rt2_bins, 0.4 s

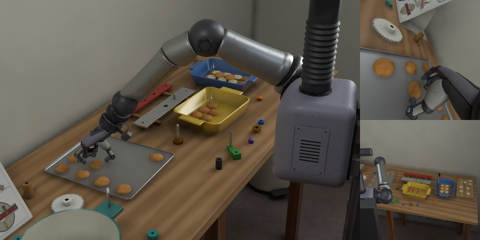R 623 -40 14, 0 0 -100, 91 41 0, 33, tips 13 8 92, 12 70 92, 6 37 62, -8 34 55. Base. Camera 17 1021 822, 27 -83 -49, -95 -30 -3

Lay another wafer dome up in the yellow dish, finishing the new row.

0 127 128 123 128 128 128 151 128 128 128 128 128 128 128 128 128 128 128 128 128 128 128
